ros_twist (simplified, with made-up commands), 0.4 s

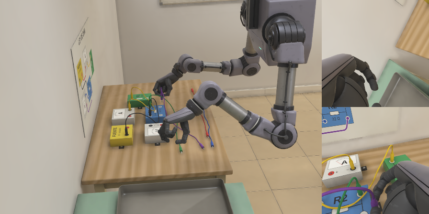R 476 -325 83, 23 56 -79, 85 -51 -11, 0, tips 15 35 108, 22 55 110, 5 45 63, -12 43 56, -28 40 51. L 460 362 205, 21 37 -90, -96 24 -12, 10, tips 15 -29 108, 22 -64 109, 5 -44 74, -11 -40 66, -27 -38 59. Base. Camera 505 1578 918, -1 -91 -42, -100 4 -6

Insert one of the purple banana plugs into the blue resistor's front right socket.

right_twist: {linear: {x: 0.003, y: 0.002, z: 0.001}, angular: {x: 0.03, y: -0.02, z: -0.01}}
right_gripper: {position: 0.000}
right_thumb: {thumb_x: 0.000, thumb_y: 0.000, thumb_z: 0.000}
right_index: {index_x: 0.000, index_y: 0.000, index_z: 0.000}
right_middle: {middle_x: 0.000, middle_y: 0.000, middle_z: 0.000}
right_ring: {ring_x: 0.000, ring_y: 0.000, ring_z: 0.000}
right_little: {little_x: 0.000, little_y: 0.000, little_z: 0.000}
left_twist: {linear: {x: 0.000, y: 0.000, z: 0.000}, angular: {x: 0.00, y: 0.00, z: 0.00}}
left_gripper: {position: 0.011}
left_thumb: {thumb_x: 0.000, thumb_y: 0.000, thumb_z: 0.000}
left_index: {index_x: 0.000, index_y: 0.000, index_z: 0.000}
left_middle: {middle_x: 0.000, middle_y: 0.000, middle_z: 0.000}
left_ring: {ring_x: 0.000, ring_y: 0.000, ring_z: 0.000}
left_little: {little_x: 0.000, little_y: 0.000, little_z: 0.000}
cmd_vel: {linear: {x: 0.000, y: 0.000}, angular: {z: 0.000}}
